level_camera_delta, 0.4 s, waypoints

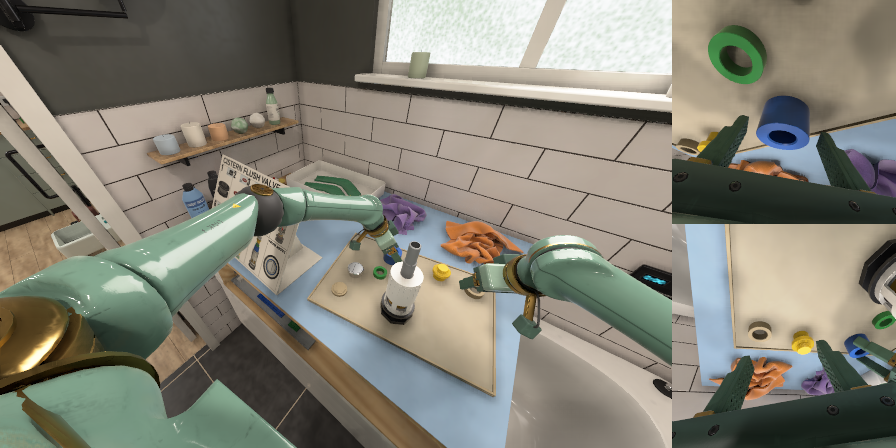R 335 429 310, 5 87 49, -100 2 7, 74. L 183 521 507, 50 86 10, -22 2 98, 80. Base. Camera 1444, 0 63 78, 100 0 0

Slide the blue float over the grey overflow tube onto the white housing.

R500500500 L501501500500500500460 B500500500
